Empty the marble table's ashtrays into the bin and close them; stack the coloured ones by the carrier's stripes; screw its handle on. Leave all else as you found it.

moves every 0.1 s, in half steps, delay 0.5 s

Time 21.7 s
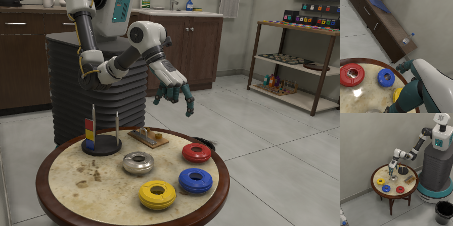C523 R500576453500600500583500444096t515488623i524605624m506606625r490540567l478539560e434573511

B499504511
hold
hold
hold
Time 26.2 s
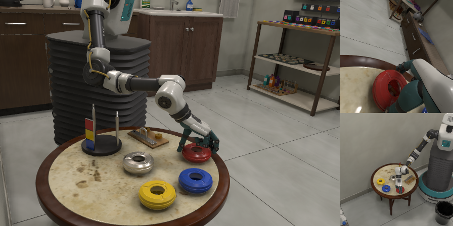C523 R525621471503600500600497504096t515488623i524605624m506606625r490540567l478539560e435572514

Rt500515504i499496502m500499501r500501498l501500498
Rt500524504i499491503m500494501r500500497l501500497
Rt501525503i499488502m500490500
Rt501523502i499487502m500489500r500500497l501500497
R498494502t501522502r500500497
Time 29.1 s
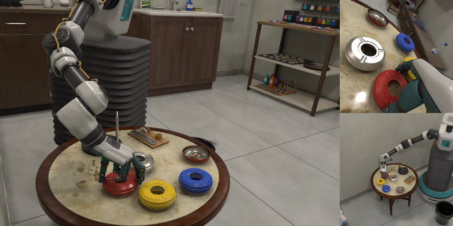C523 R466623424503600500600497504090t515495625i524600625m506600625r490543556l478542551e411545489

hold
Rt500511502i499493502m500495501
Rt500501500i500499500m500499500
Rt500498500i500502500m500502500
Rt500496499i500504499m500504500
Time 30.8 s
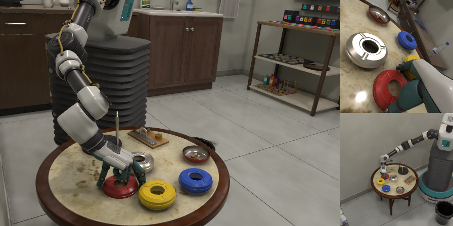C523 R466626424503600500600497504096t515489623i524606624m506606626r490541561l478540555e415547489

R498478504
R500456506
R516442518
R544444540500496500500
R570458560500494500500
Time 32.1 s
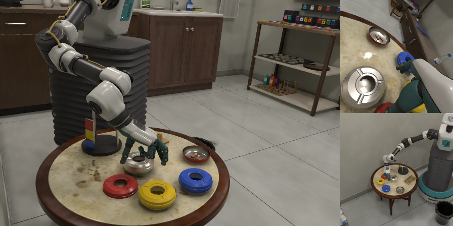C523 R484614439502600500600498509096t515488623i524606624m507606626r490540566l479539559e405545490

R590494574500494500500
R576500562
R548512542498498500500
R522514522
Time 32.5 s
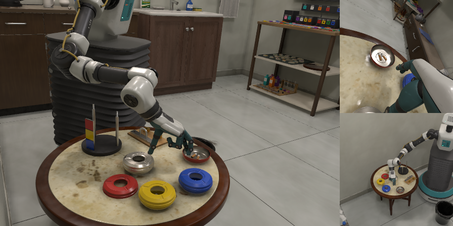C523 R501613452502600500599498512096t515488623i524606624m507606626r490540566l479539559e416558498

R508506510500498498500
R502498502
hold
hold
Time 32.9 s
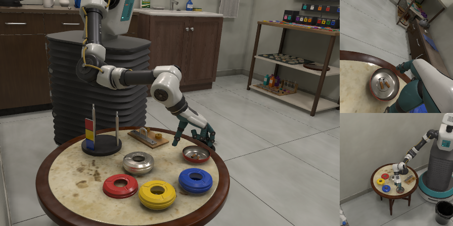C523 R521613468501600501599499517096t515488623i524606624m507606626r490540566l479539559e433568508

R498496502
hold
hold
R498496500
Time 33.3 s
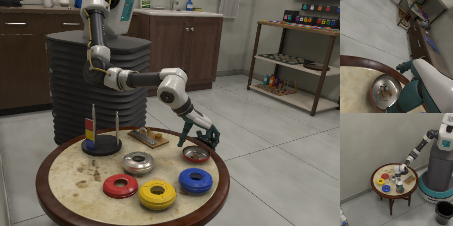C523 R525616471502600500598498518096t515488623i524606624m507606626r490540566l479539559e436569511

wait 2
R498496502
hold
R498498502
R500508500
R500522500
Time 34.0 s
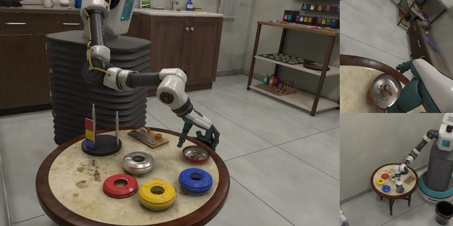C523 R524616471502600500598498518096t515488623i524606624m507606626r490540566l479539559e436569511

R500526500
R498526502
R498520502
R498518502
R500508502
hold
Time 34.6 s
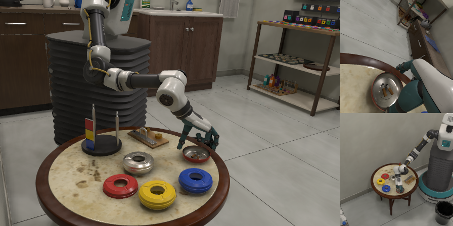C523 R524618471502600501598498518096t515488623i524606624m507606626r490540566l479539559e436570511

hold
hold
Rt500512501i500488501m500489500
hold
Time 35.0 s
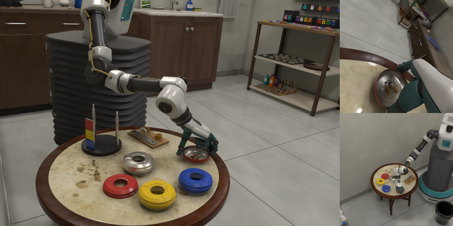C523 R524624470502600501598498518096t515488623i524606624m507606626r490540566l479539559e437570513

Rt500512501i500488500m500489500
Rt500506503i500499501m500501500r500500499
Rt500515505i499496502m500497500r500500497l500500498
Rt500523506i499491503m500493501
Rt500523504i499487503m500490501r500500497l501500497
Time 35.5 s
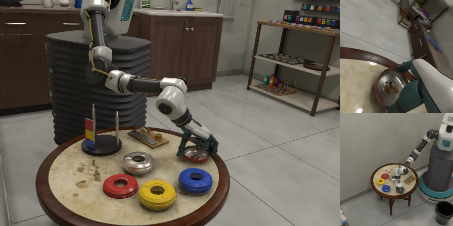C523 R524624471502600500598498518096t515489623i524603625m507604626r490540566l479539559e438570513

Rt500522503i499485502m500488500r500500497
R498488506i499486502r500500497l501501498
R496472518500498500500r500500497l500500498
R490460542500492500500t500523503r500500497l500500498
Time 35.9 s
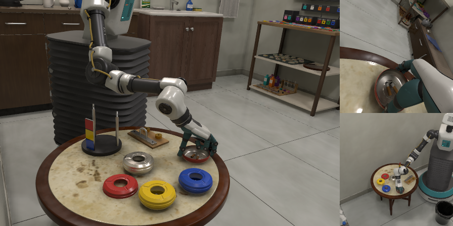C523 R524624471502600500598498518094t515492624i524601625m507601625r490540565l479540559e438570513

R484456576500486500500
R476462602500482500500r500501497l500501498
R476462610500480500500
R476464608500480500500
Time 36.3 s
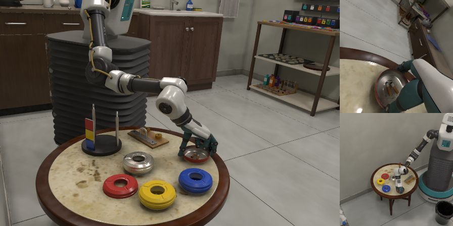C523 R524624471502600500598498518092t515493624i524599625m507600625r490540562l479540556e437570513

R476464606500480500500r500501499l500501498
R480468592502482500500
R486474568502486500500
R492484540r499501499
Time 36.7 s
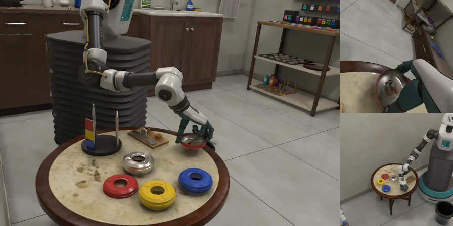C523 R521616484502600500597498526091t514493624i524599625m506599625r490540559l479540553e429574516

R496492518
R498496506
hold
hold
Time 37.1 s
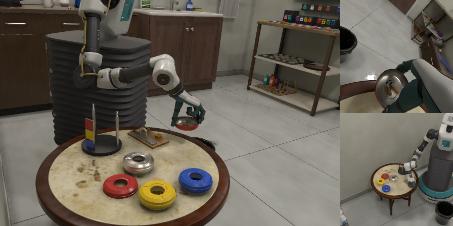C523 R517610506502600500592498539091t514493624i524599625m506599625r490541557l478541551e423579525

hold
hold
R502496502
hold
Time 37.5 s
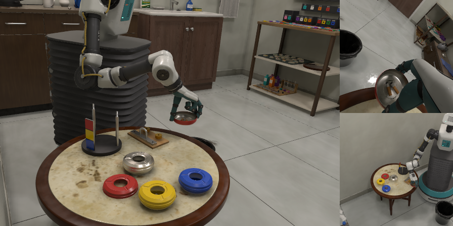C523 R515608511502600501591498542091t514493624i524599625m506599625r490542556l478542551e423580527

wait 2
B500500503
B500500513
Rt501522503r500501499 B500500527
B500500542
B500500554
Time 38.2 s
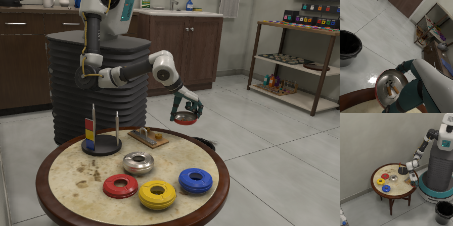C523 R516608511502600501591498542091t514493624i524599625m506599625r490542556l478542551e423580528

B500500563
B500500570
B500500574
B500500576
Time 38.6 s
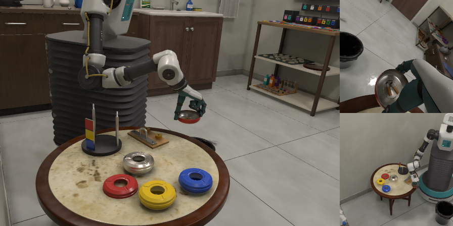C523 R521608516502600501588498547091t514493624i524599625m506599625r490542556l478542551e426580528

B500500573
B500500569
B500500560
B500500549
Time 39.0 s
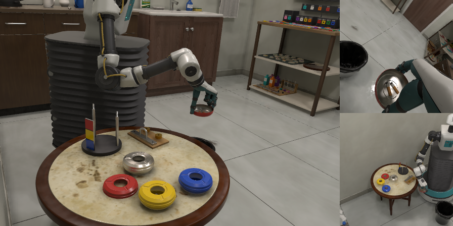C523 R537608537501600501578498563091t514493624i524599625m506599625r490543556l478542551e441580530

B500500537
B500500524
hold
hold
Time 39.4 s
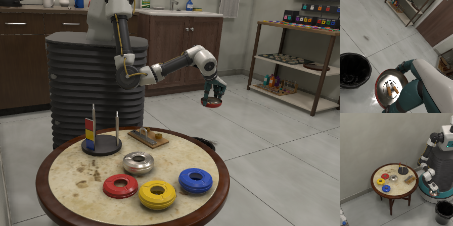C523 R550608564501600501563498578091t514493624i524599625m506599625r490543556l478542551e458580537

R496498502 B500500500
R490512514
R480532530
R466556550504504502500t502521503i498487502m500489501
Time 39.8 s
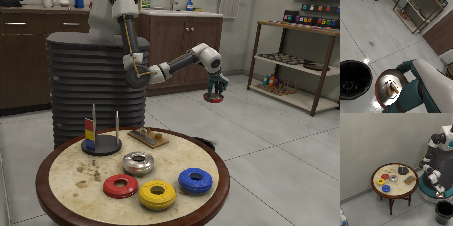C523 R553608577501600501555498583091t514493624i524599625m506599625r490543556l478542551e466580542

R456570566508506508500
R456570574518510520500
R464558574528514530500
R470546564534516540500
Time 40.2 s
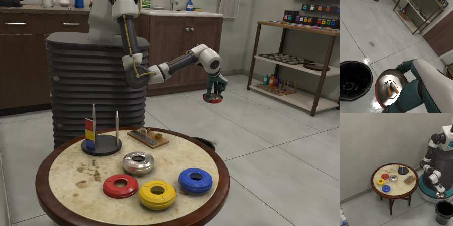C523 R552610578501600502555498583091t514493624i524599625m506599625r490543556l478542551e465581543

R478532552536516544500
R484522540534516544500
R486518536534518546500t499521503m500490500
R488514532532518546500
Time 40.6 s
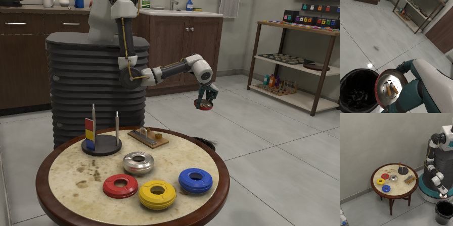C523 R545622590494599508559496581091t516493624i523599625m506599626r490543556l478542551e457585558

R490512528532518548500
R490510524532518546500
R492510520532520546500
R494508516530520546500
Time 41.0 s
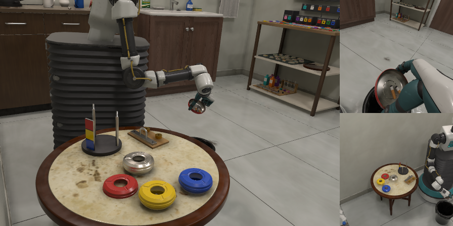C523 R539631603468588534569497573091t516492624i523599625m506599626r490543556l478542551e460585560

R494508514530520548500
R496506510528522546500
R496506506528524546500
R498504502528524546500
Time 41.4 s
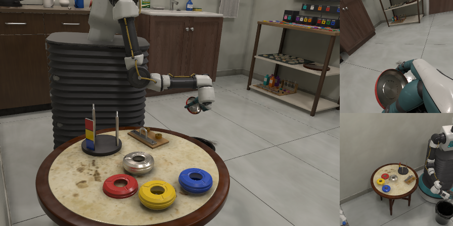C523 R536633610446559560578507562091t515493624i523599625m506599626r490543556l478542551e466584558

R498504502530522546500
R500502500530524546500
R500502500530524546500
R502502496530524544500
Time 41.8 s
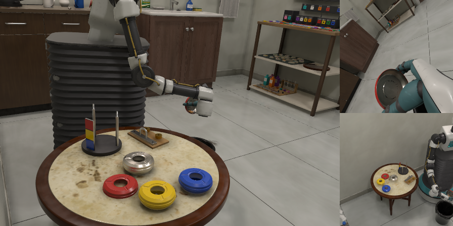C523 R535634613443525578582522553091t515493624i523599625m506599626r490543556l478542551e470583557

R504498496532524544500
R504498496532524544500
R504496496532524542500
R502496496530520536500
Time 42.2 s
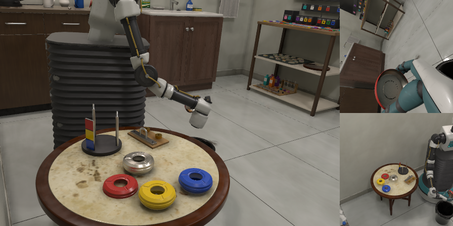C523 R535634614455488589580539546091t515493624i523599625m506599626r490543556l478542551e474582557

R500496496526516528500t499521503i500487502m501490500
R500494498516510516500
R498496500
hold
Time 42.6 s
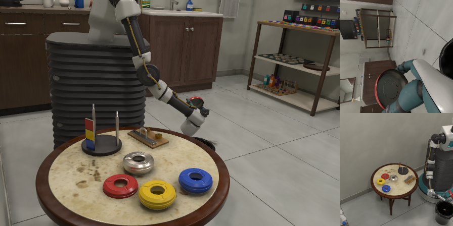C523 R537634613476460589574552543091t515493624i523599625m506599626r490543556l478542551e476581558

hold
hold
R504488492488494486500t502520503i498487502
R510480482478486470500
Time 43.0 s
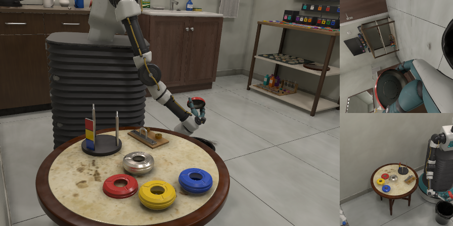C523 R539633612497442581567559545091t513493624i524599625m507599626r490543556l478542551e477581559

R514476474470480460500
R516476474466478456500
R516474472464478454500
R516472472466478452500
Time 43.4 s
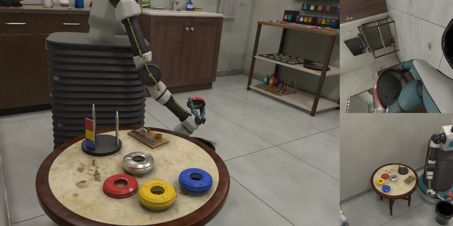C523 R539633612496442582567559545091t513493624i524599625m507599626r490543556l478542551e477581559

R516472474466478452500
R516472476466478454500
R514472474466478454500
R512472474468478454500
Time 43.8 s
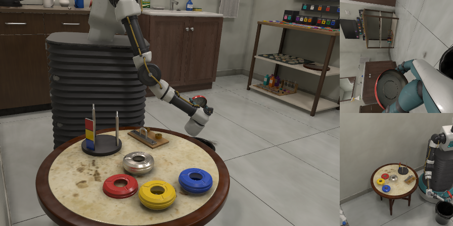C523 R541630607470466589577548543091t514492624i524599626m507599626r490543556l478542551e477580554

R512470474466478452500
R510472476466478454500
R510472476466478454500t502520503m499490500
R510470478468478454500
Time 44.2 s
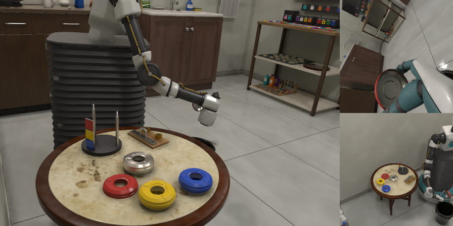C523 R544626602452497588582533546091t514492624i524599626m507599626r490543556l478542551e477579549

R510470478468478454500
R508470476466478454500
R506470476464478454500
R506470476466480454500
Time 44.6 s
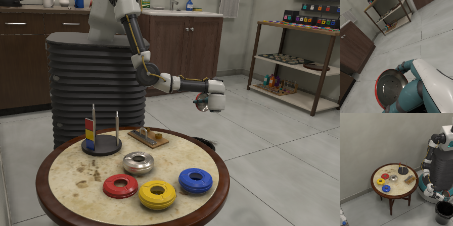C523 R546622595445540573583516554091t514492624i524599626m507599626r490543556l478542551e476578545

R506468476466478454500
R504468476466478454500
R506466476464478454500
R504466474464480456500
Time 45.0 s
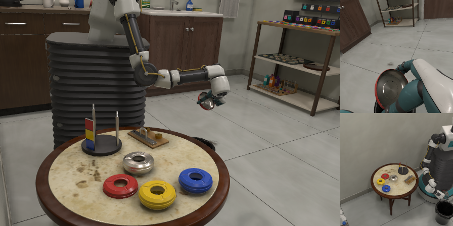C523 R549618589454572551577503564091t515492624i523599626m506599626r490543556l478542551e474578542

R504468476468482462500
R504474480476486468500
R502484490486492482500
Rt500520503m501490500
